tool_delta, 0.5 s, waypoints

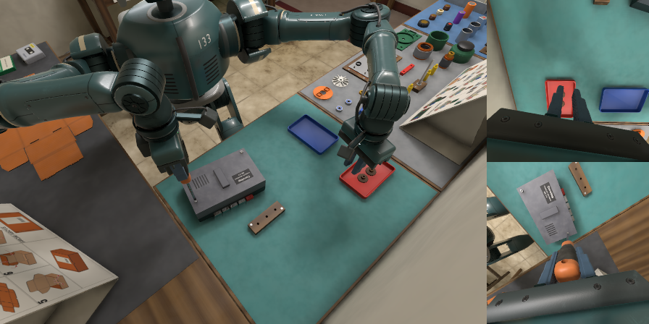R -155 456 301, 1 100 1, 32 0 -95, 31. L 239 566 365, 0 100 0, -47 0 88, 18. Base. Camera 676, -4 83 56, 100 5 0

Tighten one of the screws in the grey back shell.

R501502499502501369469 L500500500500500500500 B500500500
